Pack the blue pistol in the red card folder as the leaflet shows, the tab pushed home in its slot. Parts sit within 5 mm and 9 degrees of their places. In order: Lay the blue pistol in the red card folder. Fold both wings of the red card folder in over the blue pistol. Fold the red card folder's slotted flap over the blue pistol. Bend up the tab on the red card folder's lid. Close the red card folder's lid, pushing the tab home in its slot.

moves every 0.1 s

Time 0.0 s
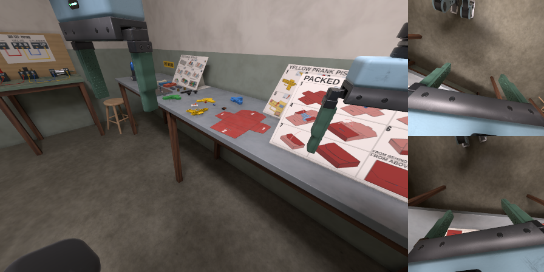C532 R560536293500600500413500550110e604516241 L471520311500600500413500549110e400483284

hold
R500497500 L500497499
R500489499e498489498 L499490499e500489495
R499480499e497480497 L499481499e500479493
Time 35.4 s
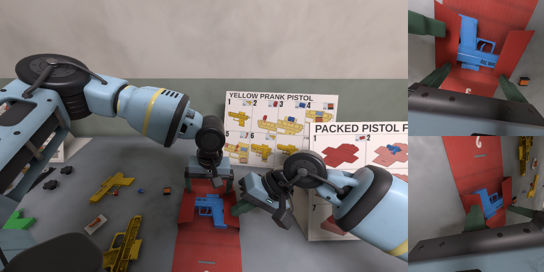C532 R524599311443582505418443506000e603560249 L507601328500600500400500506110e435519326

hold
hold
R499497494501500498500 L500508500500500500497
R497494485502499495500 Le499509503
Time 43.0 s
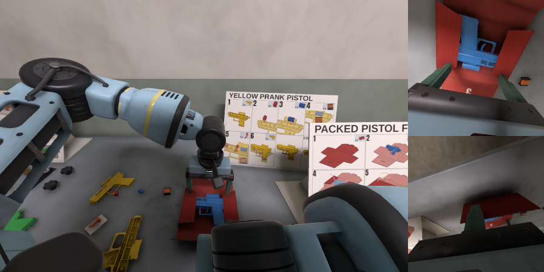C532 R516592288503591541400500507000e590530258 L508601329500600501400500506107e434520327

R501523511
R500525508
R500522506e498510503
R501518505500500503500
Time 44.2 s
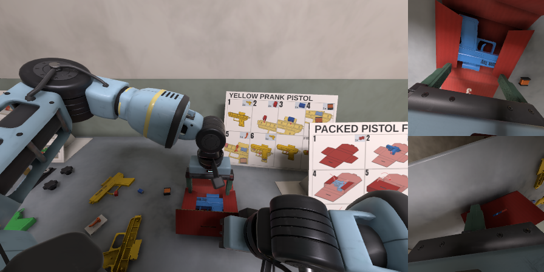C532 R518599295467589532406465501000e606545248 L508601329500600501400500506107e434520327

R503494512491496515500
R503495512490496513500
R504496513490497511500
R504496513490497508500
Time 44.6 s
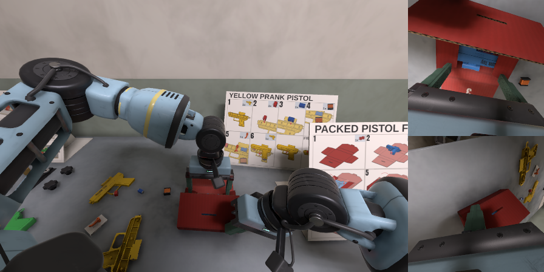C532 R519597300448584517415447502000e609552246 L508601329500600501400500505107e435520327

R503496512490497505500
R502495512490497503500
R501495511491497502500e488498511
R500499509494498501500
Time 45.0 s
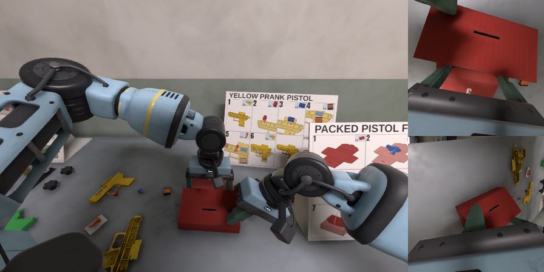C532 R520595304443582502418443506000e605553249 L508601329500600501400500505107e434520327

R500503506
R500504504499500500500
hold
R500502502
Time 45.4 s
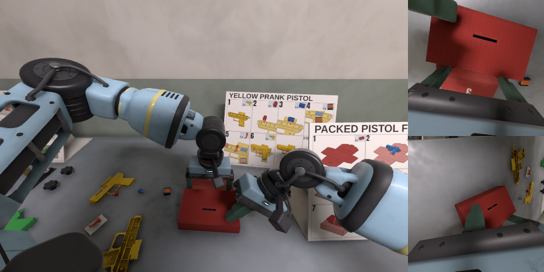C532 R520596306442582499418443507000e603554250 L508601329500600501400500505107e434520327

hold
hold
hold
R500505503500499500500 L499501501499502500460e496507502
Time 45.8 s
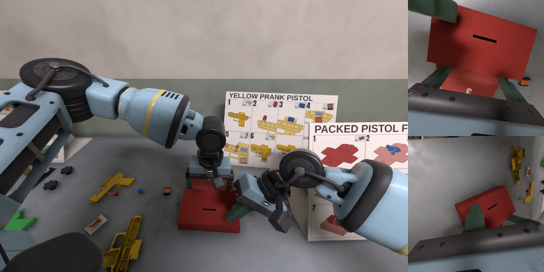C532 R520596306442582499418443507000e603554250 L508601329500600501400500505107e434520327

R500509504 L499494504500503500460e493511503
R500509503 L502489513502507500460
R500507500 L505487523504511500460
R500506499 L506491530506514501460
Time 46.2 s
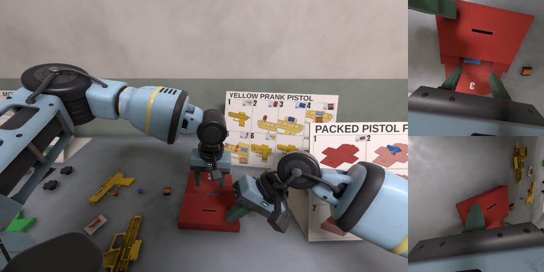C532 R520598307442582499419442507000e603555251 L508597334500600503401499515054e434522327

R500507499 L504497535508514501460
R500509498 L503502538509514501461
R500511498 L502505539509514502500e504513504
R500512498 L502506539510514502500e503517505
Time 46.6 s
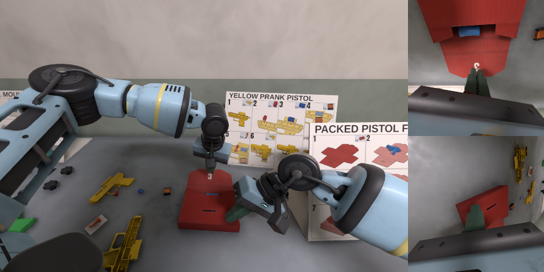C532 R520599307442581500419442506000e603556250 L510597349500599515407494535000e436524328

R500514498 L502507539510513502500e504514504
L503507538509513502500
L503509533508512501500
L501512522506508501500
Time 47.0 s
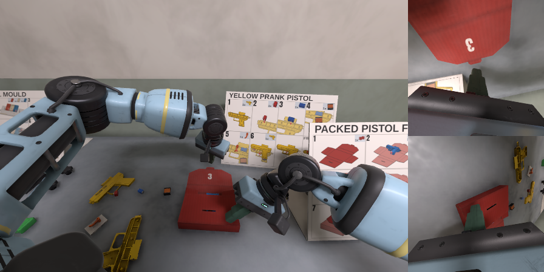C532 R520599307441581500419441506000e603556250 L511600365501596528415486551000e438528329

L501516511
L501515504501501500500
L500511502
L500507500
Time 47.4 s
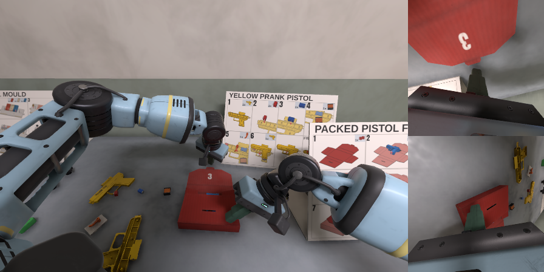C532 R520599307441581500419441506000e603556250 L511605368502595531417484554000e439531330

L500506500
L501504501
L500503501
hold
hold
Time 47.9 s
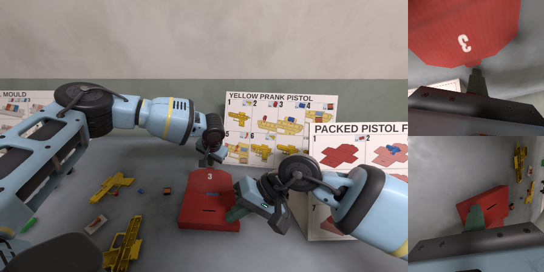C532 R520599307441581500419441506000e603556250 L511607368502595531417484554000e439531330

hold
L499502499500499500500
L499501497
L499502496
L499502496
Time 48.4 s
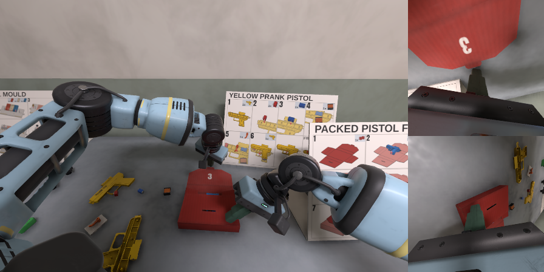C532 R520599307441581500419441506000e603556250 L511607366502595531417484553000e438531330

L499502497
L500502497
hold
L500501497
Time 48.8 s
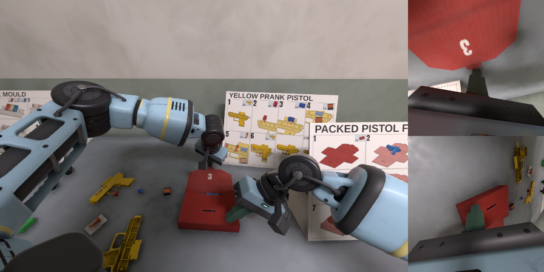C532 R520599307441581500419441506000e603556250 L511606366502595532416484553000e438531330

L500500497
R500513498 L500499498
L500497498
L501496498
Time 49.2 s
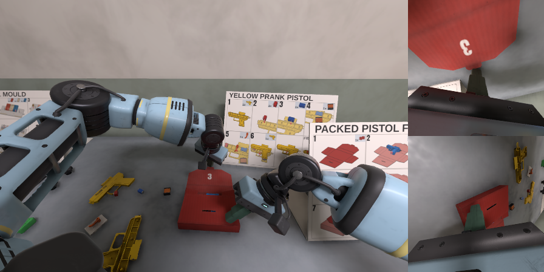C532 R520599307441581500419441506000e603556250 L510606365502595532416484553000e438530329

L501496498
L501497497
L501498496
L501500495
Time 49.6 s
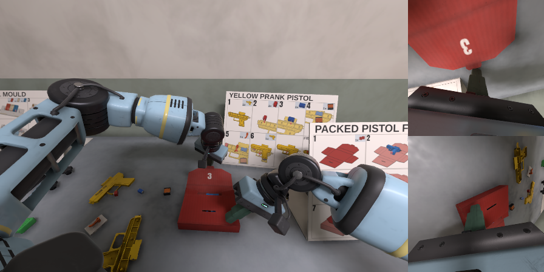C532 R520599307441581499419441506000e603556250 L510604365502595532416484552000e437529329

L501501494
L501502492
L501502492
L501504493
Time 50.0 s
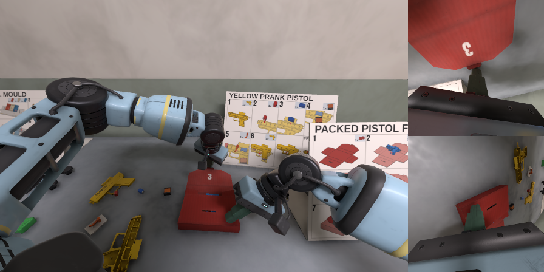C532 R520599307441581500419441506000e603556250 L510604363502595532416484553000e437529329

L501506494
L500506496
L500505498
L500504499499499500500
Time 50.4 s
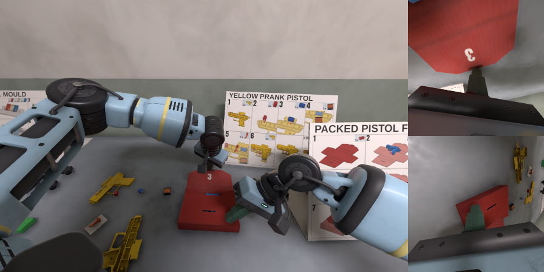C532 R520599307441581500419441506000e603556250 L510606361502595531417484553000e437529329

L500498501496494498500
L499492502493489497500
L499491505491486497500e501504501
L500495507490486498500
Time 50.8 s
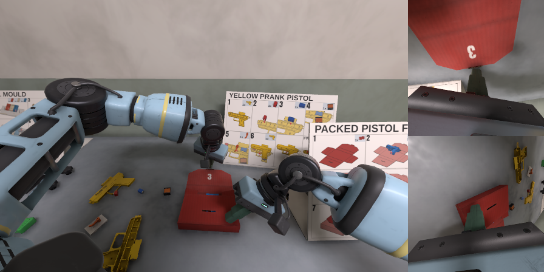C532 R520599307441581500419441506000e603556250 L510604361501597525411490544000e437530329

L499500509490485498500
L499502509490486498500
L499507506491486499500
L499510503492486499500e507512503
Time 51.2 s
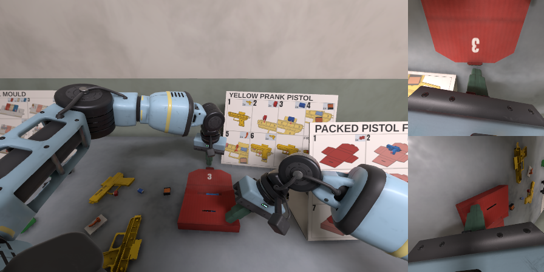C532 R520599307441581500419441506000e603556250 L509604364500600509403498522000e440532330

Re498503501 L499511501493487500500e503516502
L499510501494489500500e502516502
L500507501497493500500
L500505500499497500500
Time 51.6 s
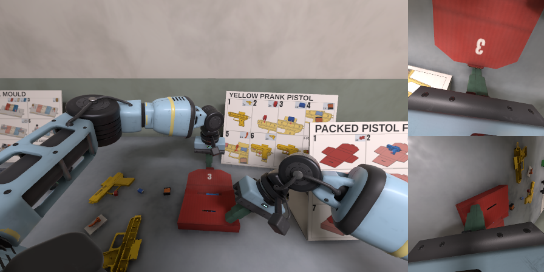C532 R520599307441581500419441506000e603556250 L509607364500600500400500507000e441538331

hold
hold
hold
L499502497499500500500
L499502494499499500500
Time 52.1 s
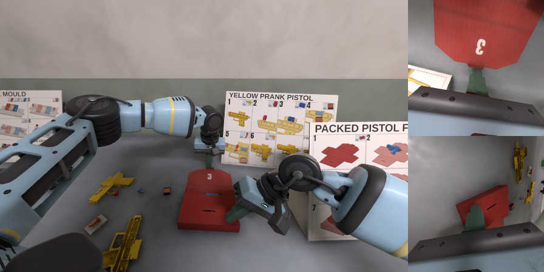C532 R520599307441581500419441506000e603556250 L509607364500600500400500506000e440538331

L499501494
L499501495
L500500496
L500499497
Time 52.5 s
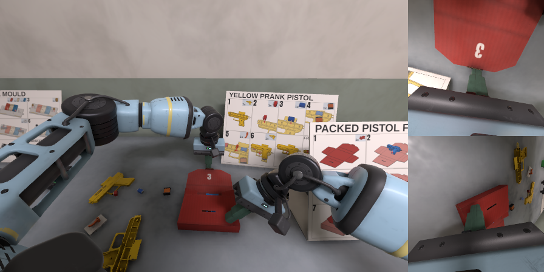C532 R520599306441581499419441506000e603556250 L508607362500600500400500505000e439537331

L501496497
L502493497
L502490496
L501487495
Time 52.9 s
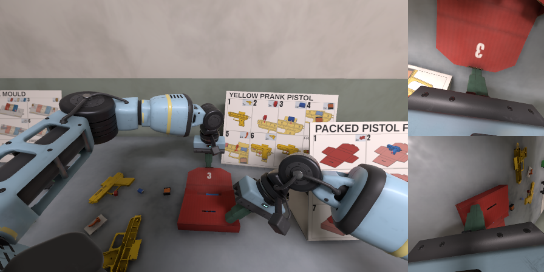C532 R520599306441581499419441506000e603556250 L508604362500600501400500505000e439536330

L501483492495500499500
R500513499 L501481488491501497500
L501483485486501495500
L501486482483501495500
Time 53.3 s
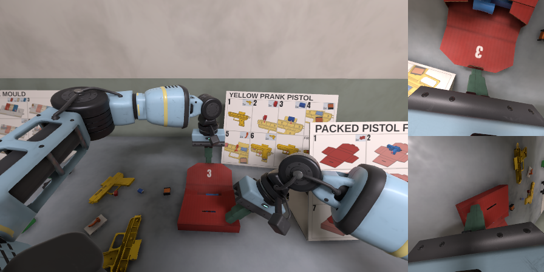C532 R520599306441581499419441506000e603556250 L508596358504599490400505505000e437534330

L500489480482500497500
L500492480483500499500
Re498504501 L500497480487501500500e499508501
L500501482492501500500
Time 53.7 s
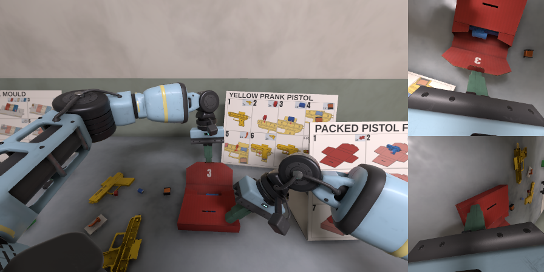C532 R520599307441581499419441506000e603556250 L508592351507595470400508503000e437536330

L499504484
L499507487
L500513491
L500518494
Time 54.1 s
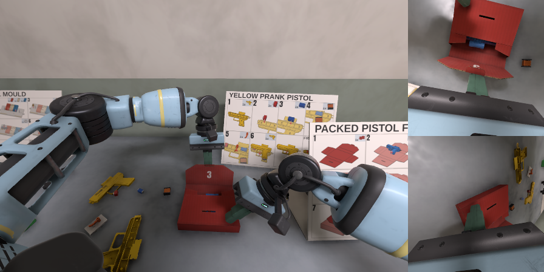C532 R520599307441581499419441506000e603556250 L508595344507594466400508504000e434537331

L500521496
L500520497
L500515498
L500509498
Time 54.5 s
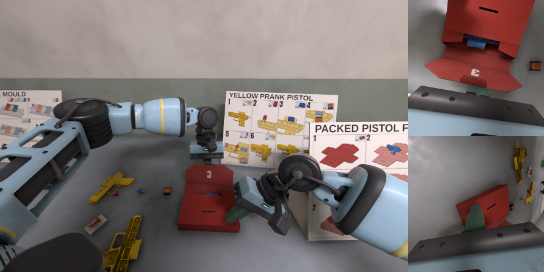C532 R520599306441581499419441506000e603556250 L508602343507594466400508504000e434540331

L500502497500500499500
L500496496502501498500
L501492495504502497500
L501491493506502495500
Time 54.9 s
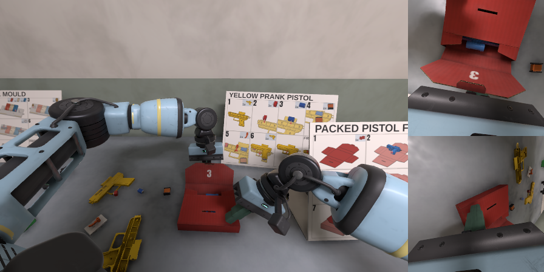C532 R520599306441581499419441506000e603556250 L508601341508595469401511505000e431539330

L501491491508503494500
L500491490509504493500
L500493489510504493500e480498497
L500495489510503493500
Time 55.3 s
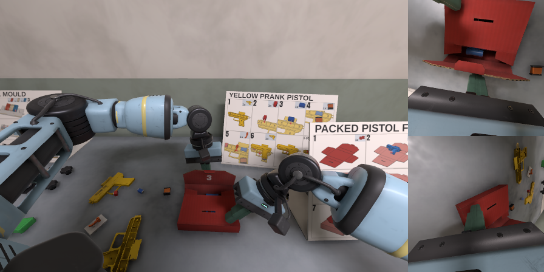C532 R520599307441581499419441506000e603556250 L508598337517597482402519512000e423537329

L501496490510504493500
L501496490510504493500
L500496490509503494500
L499495490507502496500
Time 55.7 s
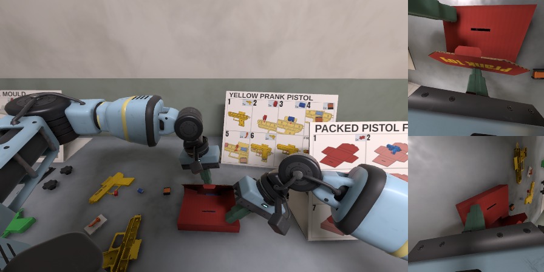C532 R520599307441581499419441506000e603556250 L508596333525597494405525519000e417535327

L500496489504501498500
L500498488501501499500
L500500488
L500501488
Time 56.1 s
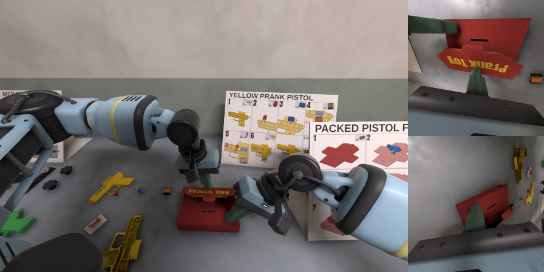C532 R520599306441581499419441506000e603556250 L507594327528596499406527522000e415534326

L500503488
L500504489
L500504494
L500503499
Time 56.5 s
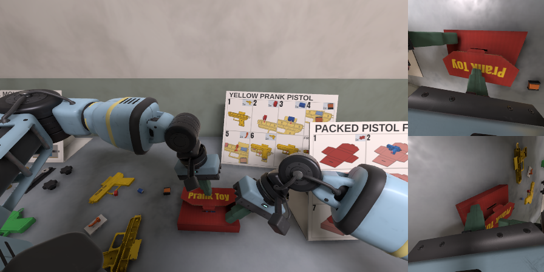C532 R520599307441581499419441506000e603556250 L507595323528596499406527522000e415534326

L500503502
L500503504
hold
hold
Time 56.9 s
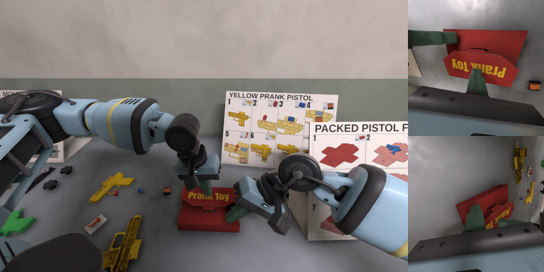C532 R520599307441581500419441506000e603556250 L507595324528596498406527522000e415534326

hold
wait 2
L500502503500499500500
L500503503500498500500
hold
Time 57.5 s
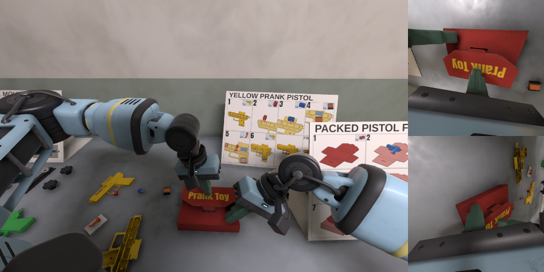C532 R520599307441581500419441506000e603556250 L507596324528596498406527521000e415534326

L500503502
L500503502
L500503502
hold
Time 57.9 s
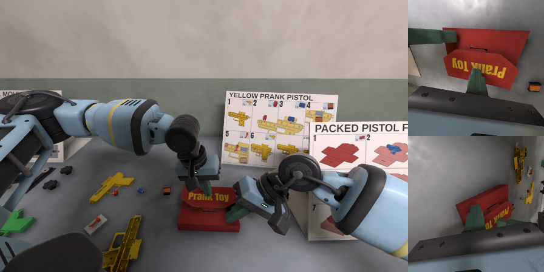C532 R520599307441581500419441506000e603556250 L507596324528596499406527521000e415534326

L500502502
hold
hold
hold
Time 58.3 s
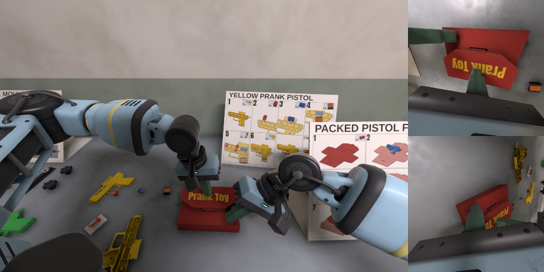C532 R520599307441581500419441506000e603556250 L507596324528596499406527521000e415534326

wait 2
L500502501
hold
L500503501
hold
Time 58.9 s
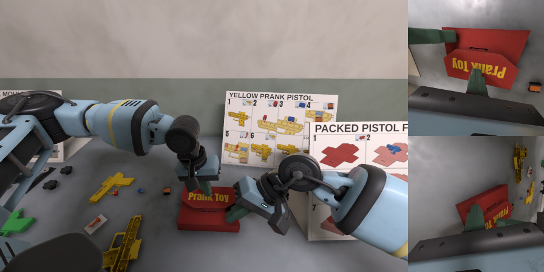C532 R520599307441581500419441506000e603556250 L507597324528596499406527521000e415534326

L500503500
L500503499
L500503499
L500504499e502505501
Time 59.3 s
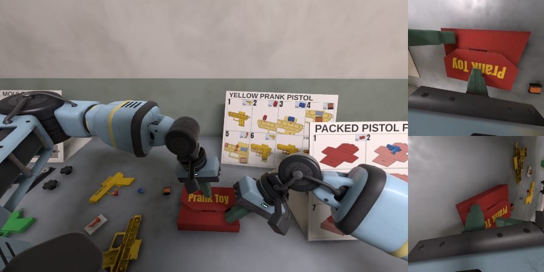C532 R520599307441581500419441506000e603556250 L507597324528596499406527521000e415535326

L500505500
L500506500
L500508501
L500509501
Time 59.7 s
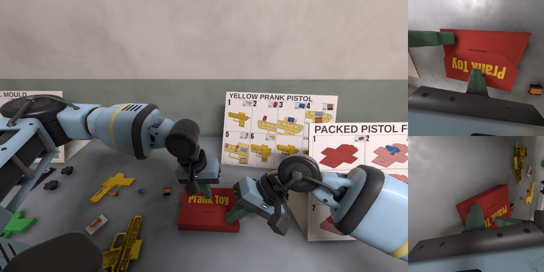C532 R520599307441581500419441506000e603556251 L507599324528596499406528521000e415536327

L500509501
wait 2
R500505499 L500501501
R501495499499500498540 L500493501
R503482498499500497540 L498481501
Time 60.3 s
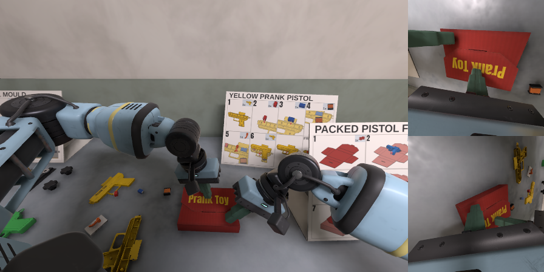C532 R520598306442581499419442506000e603555250 L507598323527596499406527521000e415535326

R507471497500500496540 L494472500500499501540
R517472496501499491540 L480474498500497502540
R528480496501499485531 L467481498499496503540e472497488
R533486496500499482500e504467495 L458487499499495504540e466502485
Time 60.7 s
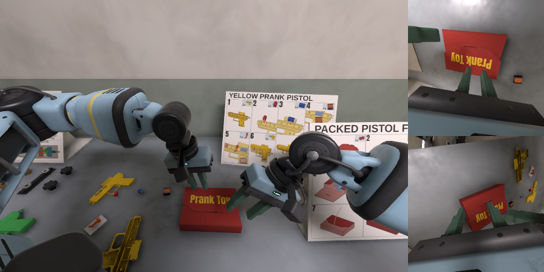C532 R527587305453588500412453505058e604545249 L499587323525597499405525517029e407531323

R534488496500500482500 L453489499499494505531e464503482
R535488496501500483500 L452490498499494505500e465504480
R533491495501499483500 L454492498498495505500e468508480
R527491496501499486500 L460492499499495505500
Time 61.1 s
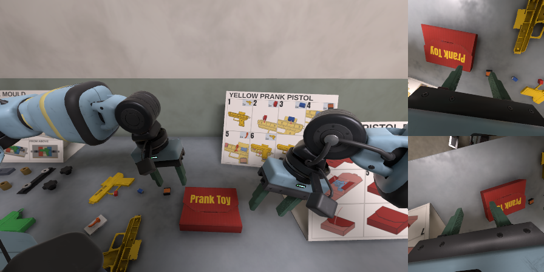C532 R542582303477597501403477505060e606533247 L479582322519598500402519509060e392533314

R519494498500499490500 L467493499499496504500
R510497499500500495500 L476495499499497503500
R503500500500500498500 L484497499499498502500
L492499500
